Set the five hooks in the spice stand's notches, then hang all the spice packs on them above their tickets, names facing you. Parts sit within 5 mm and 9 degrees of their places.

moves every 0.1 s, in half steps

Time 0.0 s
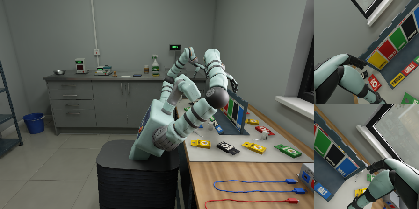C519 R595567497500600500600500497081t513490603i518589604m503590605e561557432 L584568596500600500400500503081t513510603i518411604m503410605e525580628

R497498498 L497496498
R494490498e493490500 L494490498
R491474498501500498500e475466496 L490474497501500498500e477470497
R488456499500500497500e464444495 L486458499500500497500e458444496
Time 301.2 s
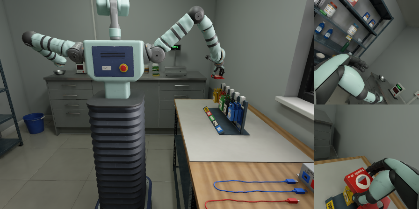C519 R609563583483593532585497553055t513508604i518579607m503573605e554468535 L294537656502501600600501498065t513500604i518422605m503422605e307500553

hold
hold
hold
hold
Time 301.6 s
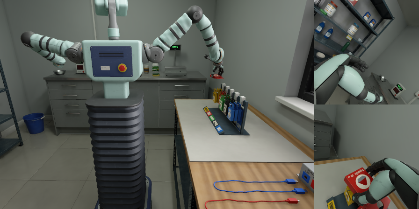C519 R608562583483593532585497553055t513508604i518579607m503573605e554468535 L292538656502501600600501498065t513500604i518422605m503422605e307500553

R501502498496498499500
R497504498491494496500
R494508498484488491500
R492512497479484489500
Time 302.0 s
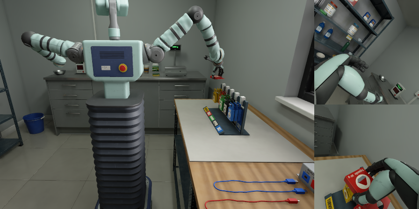C519 R608564582485596525582498557055t513508604i518579607m503573605e554468536 L293538656502501600600501498065t513500604i518422605m503422605e307500553

R492516497475484486500
R492520497474482485500
R492520497474480485500
R491520496474482485500
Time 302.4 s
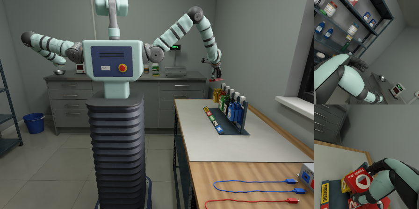C519 R607568581494600505573501568055t513508604i518579607m503573605e555469536 L293538656502501600600501498065t513500604i518422605m503422605e307500553

R488520496475482483500
R485520493475480483500
R482522494475480483500
R481522495476480482500
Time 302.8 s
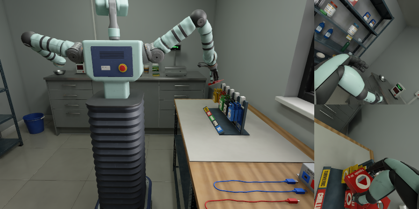C519 R604573579508599485563507577055t513508604i518579607m503573605e558474528 L293538656502501600600501498065t513500604i518422605m503422605e307500553

R480520497476480482500
R478522496476478482500
R478522496479478481500
R479522494479480481500
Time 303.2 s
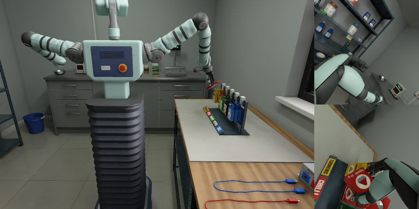C519 R600578578525593472551512585055t513508604i518579607m503573605e560478527 L293538656502501600600501498065t513500604i518422605m503422605e307500553

R483524492479478481500
R485524493479478481500
R488524493480478480500
R489524491483476479500
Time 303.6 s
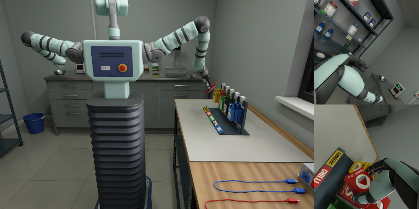C519 R597584576544582464539519590055t513508604i518579607m503573605e564482530 L293538656502501600600501498065t513500604i518422605m503422605e307500553

R492524491483476479500
R494526491483478479500
R497526490483478479500
R499526489486476479500
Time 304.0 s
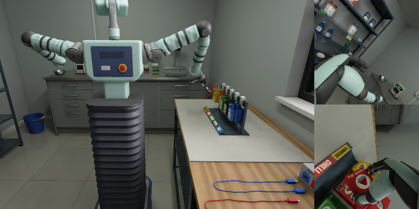C519 R597589575563569463526526593055t513508604i518579607m503573605e567487534 L293538656502501600600501498065t513500604i518422605m503422605e307500553

R500528490487474477500
R501528488487474477500
R501528488488476476500t499512499i501498500
R503528487490476477500
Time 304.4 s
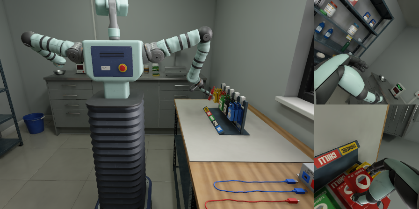C519 R597596573580553472513531594055t513508604i518579606m503573605e571495539 L293538656502501600600501498065t513500604i518422605m503422605e307500553

R503528487493476477500
R501528488493474477500
R506526489495478481500
R513520490498484483500
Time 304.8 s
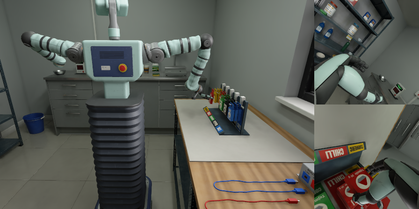C519 R599602571591538485501535594055t513509604i518579606m504573605e574504542 L293538656502501600600501498065t513500604i518422605m503422605e307500553

R516512492499490489500
R515506497499494494500
R510500497
hold
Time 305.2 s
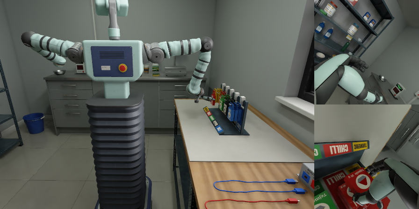C519 R602604570594532490498535593055t513509604i518579606m504573605e574508543 L293538656502501600600501498065t513500604i518422605m503422605e307500553

hold
hold
R503498500501500498500
R507498500501500496500
R513496500
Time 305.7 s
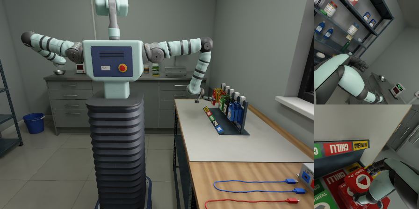C519 R603604570595531490499535594055t513509604i518579606m504573605e574508543 L293538656502501600600501498065t513500604i518422605m503422605e307500553

R518496499501498496500t501511499i500497501
R522498497
R524500498
R523502500
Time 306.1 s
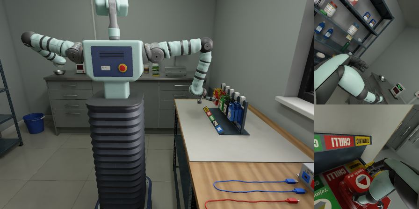C519 R607604570595529491498535594055t513509604i518579607m504573605e574508543 L293538656502501600600501498065t513500604i518422605m503422605e307500553

R518504499
R514502498
R508502499t500508499i500498500m500494499
R506504499t500503500i500499500m500498500
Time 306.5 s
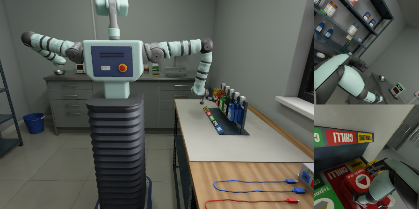C519 R611605570595529491498535594055t513508604i518579607m504573605e574509543 L293538656502501600600501498065t513500604i518422605m503422605e307500553

R503504500t500499500i500501500m500501500
Rt500499500i500502500m500501500
Rt500498500i500502500m500502500
R498498499t500498500i500502500m500502500
Rt500493500i500503499m500507500
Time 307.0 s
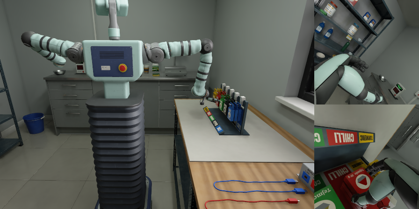C519 R611606570595529491498535594061t513506604i518582606m503575605e574510544 L293538656502501600600501498065t513500604i518422605m503422605e307500553

Rt500490500i500505499m500507500
Ri500505498
hold
R490498500t499499500i500503499
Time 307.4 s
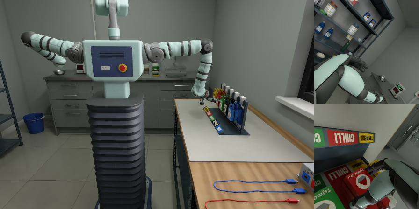C519 R611606570595529491498535594075t513496604i518584606m503582605e574510544 L293538656502501600600501498065t513500604i518422605m503422605e307500553

R477496500i500501499
R457492500i500500499
R439488501i500501499
R423482502
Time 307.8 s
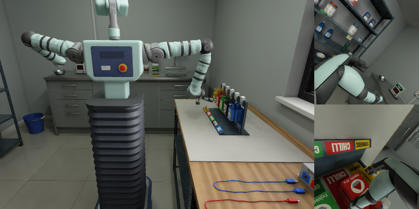C519 R602605570595529491498535594073t513496604i518582607m503582605e574510544 L293538656502501600600501498065t513500604i518422605m503422605e307500553

R412476500
R408480502
R412486503500500500500t500496500i500505499m500504500e501528518
R432492501t500493499i500508498m500507500
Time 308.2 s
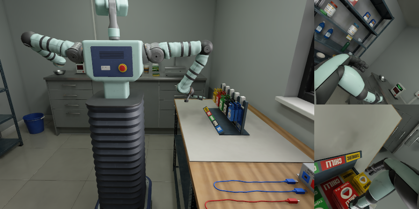C519 R582601570595530491498535594075t512495604i518582606m503583605e575513545 L293538656502501600600501498065t513500604i518422605m503422605e307500553

R454496500
R477500500m500504500
hold
hold
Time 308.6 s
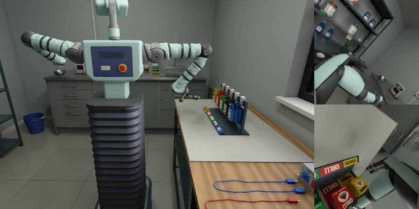C519 R576601571595529491498535594081t512490603i518588605m503589605e575517547 L293538656502501600600501498065t513500604i518422605m503422605e307500553

hold
hold
hold
hold
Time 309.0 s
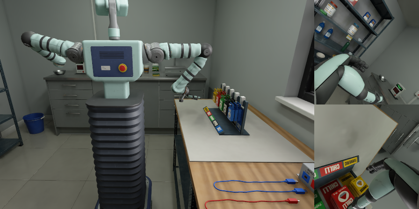C519 R576601571595529491498535594081t512490603i518588605m503589605e575517547 L293538656502501600600501498065t513500604i518422605m503422605e307500553

hold
hold
hold
hold
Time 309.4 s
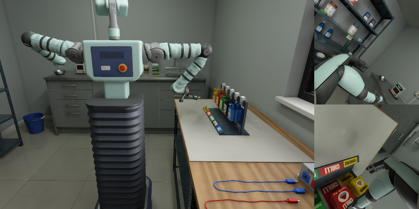C519 R576601571595529491498535594081t512490603i518588605m503589605e575517547 L293538656502501600600501498065t513500604i518422605m503422605e307500553

done
